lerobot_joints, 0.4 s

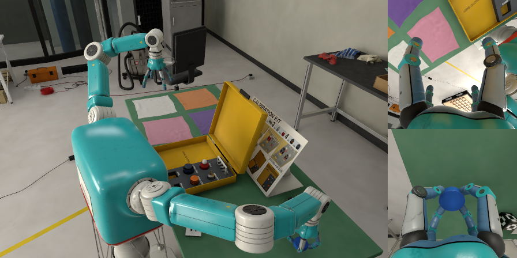R joints 98 88 -110 86 110 -70 -24, 467 -522 56, 0 0 -100, 82 57 1, 41, tips 0 -28 122, 27 0 121, 0 27 121, -28 0 121. L joints 156 85 -118 103 -47 104 -48, 350 334 357, 0 0 -100, 0 -100 0, 126, tips 0 73 123, 73 0 123, 0 -73 123, -73 0 123. Torso joints 337. Base. Camera -163 -861 952, 42 71 -56, 86 -52 -1
{"right_j1.pos": 98.4, "right_j2.pos": 88.3, "right_j3.pos": -109.8, "right_j4.pos": 86.5, "right_j5.pos": 110.1, "right_j6.pos": -70.2, "right_j7.pos": -24.0, "right_grip.pos": 33, "right_thumb_x.pos": 0.0, "right_thumb_y.pos": -28.2, "right_thumb_z.pos": 121.9, "right_index_x.pos": 27.1, "right_index_y.pos": 0.0, "right_index_z.pos": 121.2, "right_middle_x.pos": 0.0, "right_middle_y.pos": 26.5, "right_middle_z.pos": 121.1, "right_ring_x.pos": -27.6, "right_ring_y.pos": 0.0, "right_ring_z.pos": 121.1, "left_j1.pos": 156.4, "left_j2.pos": 85.1, "left_j3.pos": -118.1, "left_j4.pos": 103.3, "left_j5.pos": -47.1, "left_j6.pos": 103.5, "left_j7.pos": -48.0, "left_grip.pos": 100, "left_thumb_x.pos": 0.0, "left_thumb_y.pos": 72.7, "left_thumb_z.pos": 123.1, "left_index_x.pos": 72.8, "left_index_y.pos": 0.0, "left_index_z.pos": 123.1, "left_middle_x.pos": 0.0, "left_middle_y.pos": -72.8, "left_middle_z.pos": 123.1, "left_ring_x.pos": -72.8, "left_ring_y.pos": 0.0, "left_ring_z.pos": 123.1, "t1.pos": 337.1, "forward.pos": 0.0, "left.pos": 0.0, "turn_left.pos": 0.0}

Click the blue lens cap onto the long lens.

{"right_j1.pos": 106.2, "right_j2.pos": 91.0, "right_j3.pos": -107.2, "right_j4.pos": 93.1, "right_j5.pos": 109.7, "right_j6.pos": -78.6, "right_j7.pos": -17.4, "right_grip.pos": 21, "right_thumb_x.pos": 0.0, "right_thumb_y.pos": -16.0, "right_thumb_z.pos": 117.5, "right_index_x.pos": 9.0, "right_index_y.pos": 0.0, "right_index_z.pos": 114.2, "right_middle_x.pos": 0.0, "right_middle_y.pos": 9.2, "right_middle_z.pos": 114.4, "right_ring_x.pos": -9.4, "right_ring_y.pos": 0.0, "right_ring_z.pos": 114.1, "left_j1.pos": 156.4, "left_j2.pos": 85.1, "left_j3.pos": -118.1, "left_j4.pos": 103.3, "left_j5.pos": -47.0, "left_j6.pos": 103.6, "left_j7.pos": -48.1, "left_grip.pos": 100, "left_thumb_x.pos": 0.0, "left_thumb_y.pos": 72.7, "left_thumb_z.pos": 123.1, "left_index_x.pos": 72.8, "left_index_y.pos": 0.0, "left_index_z.pos": 123.1, "left_middle_x.pos": 0.0, "left_middle_y.pos": -72.8, "left_middle_z.pos": 123.1, "left_ring_x.pos": -72.8, "left_ring_y.pos": 0.0, "left_ring_z.pos": 123.1, "t1.pos": 336.7, "forward.pos": 0.0, "left.pos": 0.0, "turn_left.pos": 0.0}
